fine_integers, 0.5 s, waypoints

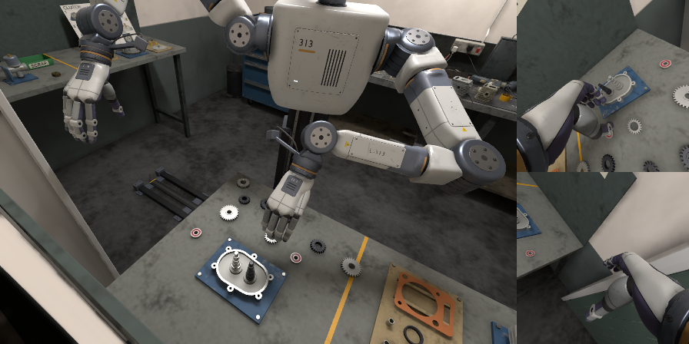R 389 -489 271, 0 0 -100, 100 0 0, 96, tips 15 -12 123, 21 106 124, 4 106 125, -13 107 122, -28 104 102. L 467 -44 124, 0 0 -100, -92 40 0, 44, tips 15 -20 124, 21 -78 125, 4 -80 125, -12 -81 122, -27 -84 109. Base. Camera 843 -54 607, -74 -9 -66, -18 98 7
38922,-48884,27060,22210,22212,14,9600,1493,-1203,12306,2112,10564,12424,394,10632,12533,-1255,10668,12163,-2814,10436,10223,46716,-4369,12352,-17144,26259,20,4426,1495,-1952,12406,2100,-7789,12519,408,-7966,12473,-1242,-8109,12162,-2721,-8355,10873,0,0,0

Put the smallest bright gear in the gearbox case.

38916,-48891,27053,22209,22210,7,9600,1492,-1200,12307,2113,10562,12425,393,10631,12533,-1256,10665,12164,-2814,10434,10224,43256,-4795,4587,-15774,27193,72,5274,1463,-1303,12440,2095,-8076,12516,410,-8088,12481,-1245,-8086,12160,-2718,-8361,10870,-1,-7,-2
